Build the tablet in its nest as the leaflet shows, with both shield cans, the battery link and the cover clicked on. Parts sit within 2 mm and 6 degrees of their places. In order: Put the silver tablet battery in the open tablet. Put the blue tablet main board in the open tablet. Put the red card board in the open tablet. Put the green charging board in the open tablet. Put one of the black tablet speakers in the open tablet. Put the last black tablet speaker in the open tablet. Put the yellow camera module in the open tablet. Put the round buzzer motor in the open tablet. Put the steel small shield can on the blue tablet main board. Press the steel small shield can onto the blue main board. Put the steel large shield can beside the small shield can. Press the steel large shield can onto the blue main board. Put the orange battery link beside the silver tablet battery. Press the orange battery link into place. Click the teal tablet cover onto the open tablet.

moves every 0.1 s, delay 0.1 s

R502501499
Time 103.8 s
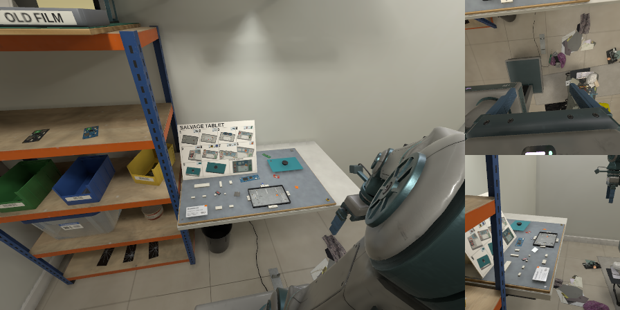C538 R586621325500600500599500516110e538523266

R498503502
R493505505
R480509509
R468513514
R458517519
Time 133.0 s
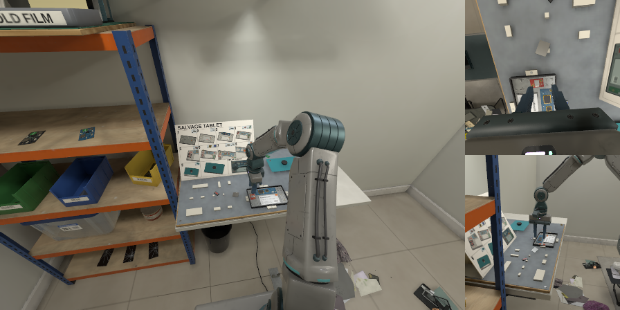C538 R521669403500600500484500599037e544554337

hold
hold
R501500499
R503500499 B500500503
R506500499500501500500 B500500508
R507500499 B500500514
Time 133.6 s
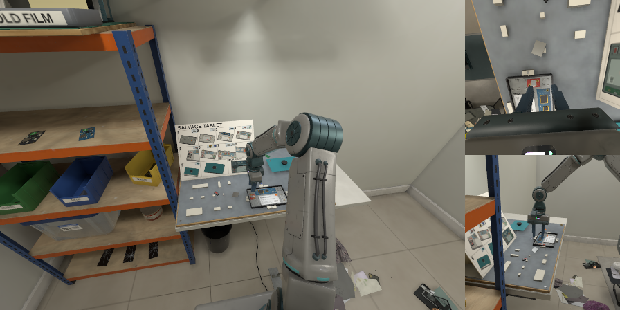C538 R522669404500600500484500599037e544554337

R507500499500501500500 B500500518
R508501499500502500500e506507505 B500500520
R511501499 B500500520
R513501500500502500500 B500500517
R514500500500503500500 B500500512
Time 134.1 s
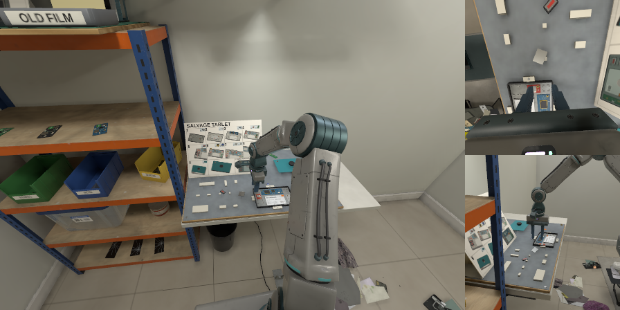C538 R526669404500600500486500599037e546554337

R514500499500503500500
R515500498500503500500
R514501497 B501500499
R510501497500502500500 B502500499
R505500496 B504500500
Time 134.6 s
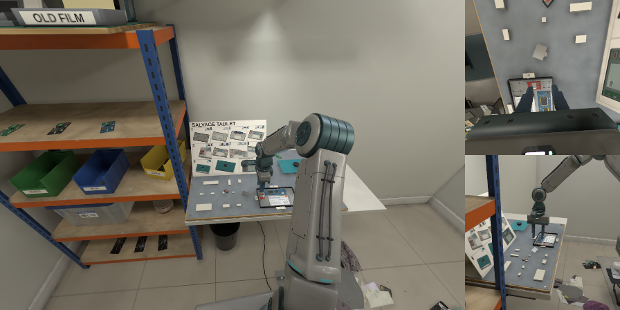C538 R533669404500600500491500600037e550554336

R503500495 B505500500
R502500493 B506500500
R502501492 B507500500
R501500491 B508500500
R501501490 B509500500
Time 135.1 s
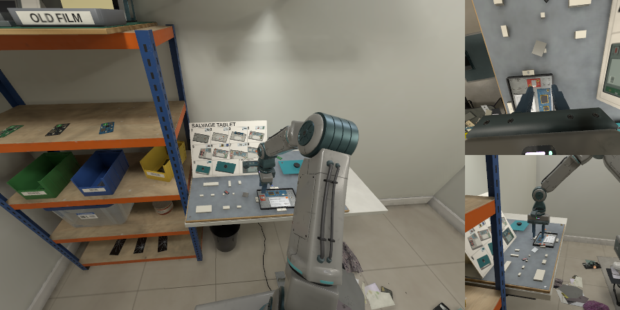C538 R534669402500600500492500600037e550552335

R502500489 B510500499
R502500488 B511500499
R503500488 B512500499
R502501487 B513500500
R503501486 B513500500
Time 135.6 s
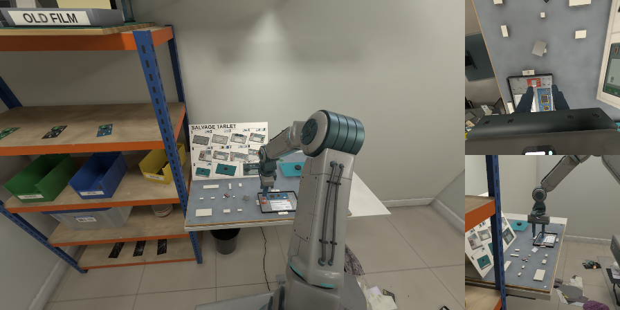C538 R535669396500600500492500600037e550549332

R502501485 B514500500
R503500484 B515500500
R503500483 B516500500
R503501483 B516500500
R503500482 B517500499
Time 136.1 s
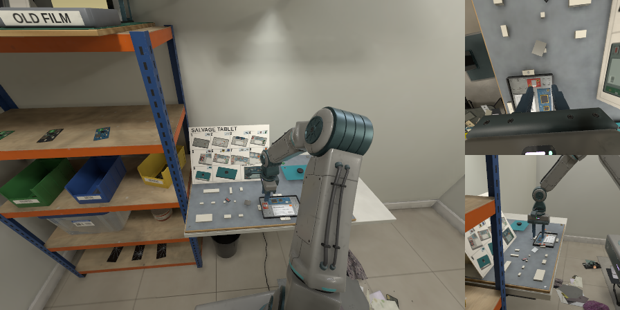C538 R536669389500600500492500600037e550546327

R503500482 B518500499
R503500482 B518500499
R503501481 B518500500
R503501480 B518500500
R503500481 B519500500
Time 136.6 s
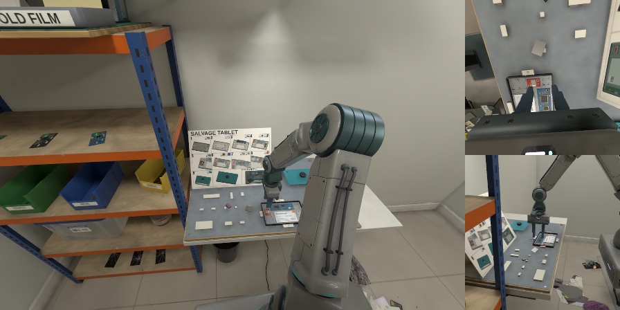C538 R537669380500600500492500600037e550542323

R503501481 B519500500
R504500481 B519500500
R504501481 B518500499
R503501485500500500500 B517500499
R502503486 B518500499
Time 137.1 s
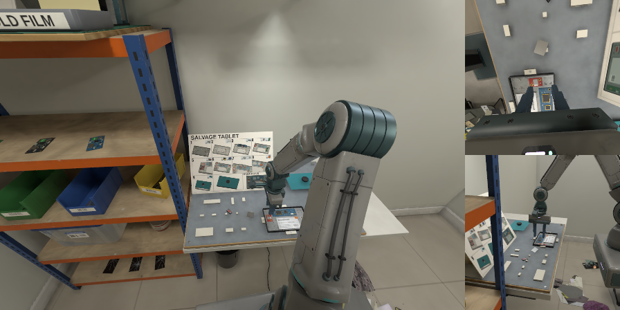C538 R539668374500600500492500600037e549539322

R503499482 B519500500
R503499481 B518500500
R502500483 B518500500
R502500483 B517500500
R502500484 B517500500
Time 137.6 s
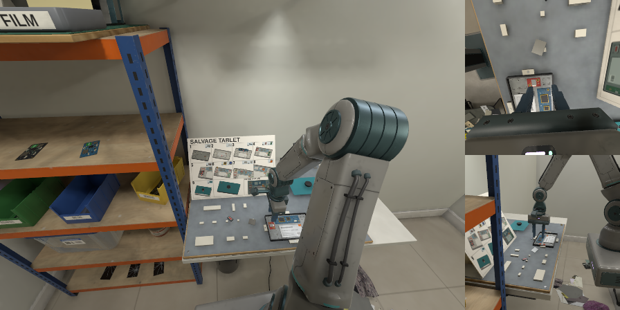C538 R540669365500600500492500600037e549536317

R502500485 B516500500
R503500485 B515500500
R503500485 B514500500
R502500486 B514500500
R502500487 B513500500
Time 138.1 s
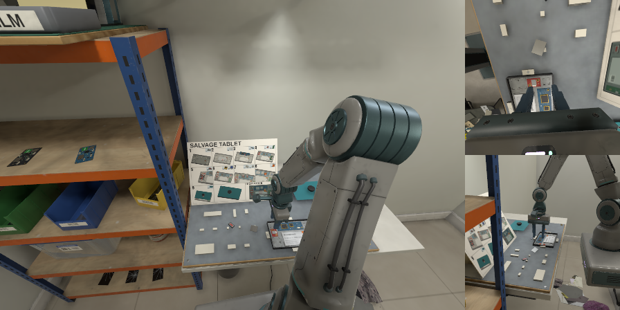C538 R541669357500600500492500600037e548534313

R502500488 B513500500
R502500489 B511500499
R501500490 B511500499
R501500491 B509500500
R502500491 B508500500
